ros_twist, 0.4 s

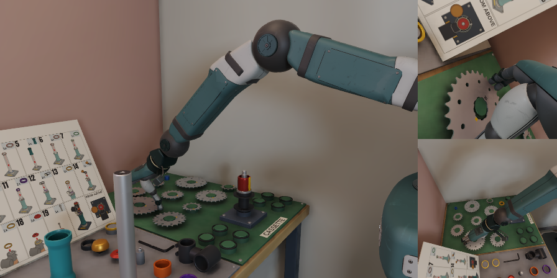R 791 -1 25, 16 -22 -96, 95 29 9, 96, tips 15 -16 121, 21 109 122, 4 109 124. Base. Camera 83 632 405, 58 -79 -20, -81 -59 -1

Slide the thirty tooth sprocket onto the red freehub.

twist: {linear: {x: 0.008, y: 0.003, z: -0.001}, angular: {x: 0.00, y: 0.00, z: 0.00}}
gripper: {position: 0.096}
thumb: {thumb_x: 0.000, thumb_y: 0.000, thumb_z: 0.000}
index: {index_x: -0.001, index_y: -0.002, index_z: 0.000}
middle: {middle_x: 0.000, middle_y: 0.000, middle_z: 0.000}
cmd_vel: {linear: {x: 0.000, y: 0.000}, angular: {z: 0.000}}
